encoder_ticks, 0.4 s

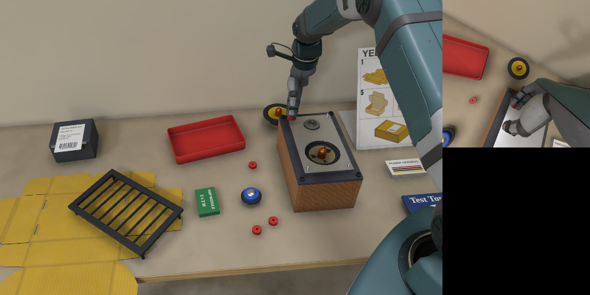R joints 39 59 69 51 24, 531 -349 170, -27 53 -80, 37 -71 -60, 33, tips 15 21 125, 24 70 125, 6 70 124. Torso joints 795. Base. Camera 110 386 839, 49 -53 -69, -75 -66 -3
2494,2725,2839,2625,2319,33,15,21,125,24,70,125,6,70,124,795,0,0,2048

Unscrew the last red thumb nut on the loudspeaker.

2479,2756,2783,2655,1699,43,15,21,125,24,79,126,7,80,128,794,0,0,2048
